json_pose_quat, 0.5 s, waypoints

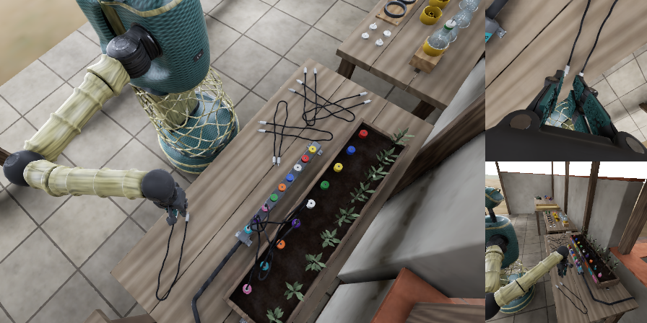R 563 -548 138, 0 0 -100, -86 -51 0, 19. Camera 931 -605 1100, -28 30 -91, 81 59 -5
{"arm": {"position": [0.563, -0.548, 0.138], "rotation": [0.001, 0.870, -0.494, 0.001], "gripper": 0.019}}

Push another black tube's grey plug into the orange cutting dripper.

{"arm": {"position": [0.571, -0.566, 0.050], "rotation": [0.002, 0.870, -0.494, 0.001]}}
